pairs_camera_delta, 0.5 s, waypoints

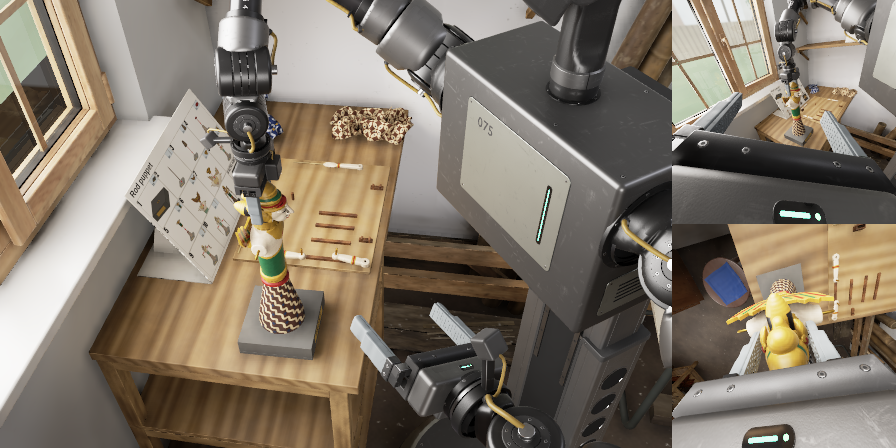R -138 -34 1255, 5 71 70, 16 -70 70, 59. L 78 115 797, -50 -53 69, 83 -5 56, 110. Base. Camera 1941, -5 -72 -69

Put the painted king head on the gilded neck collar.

R: position x=+0 y=+0 z=+0 rotation rx=-0.6 ry=-0.6 rz=-0.1 grip=+21 | L: position x=-1 y=+0 z=+1 | base forward=+0 left=+0 turn_left=+0.0
